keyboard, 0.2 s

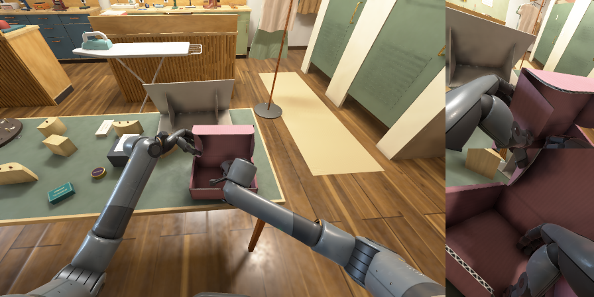R 19 609 413, -2 100 1, -17 -1 99, 70, tips 16 2 123, 27 89 125, 6 89 124, -16 90 121. L -93 483 486, 81 59 2, 2 0 -100, 40, tips 16 -15 124, 26 -72 125, 6 -71 125, -15 -71 121. Base. Head 3 46. Camera 627, 0 71 70, 100 0 0

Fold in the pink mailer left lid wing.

R> x2 L> d1 r1 w1 x5 thumb 0 -4 0 index 0 3 0 middle 0 -1 0 ring 1 2 0
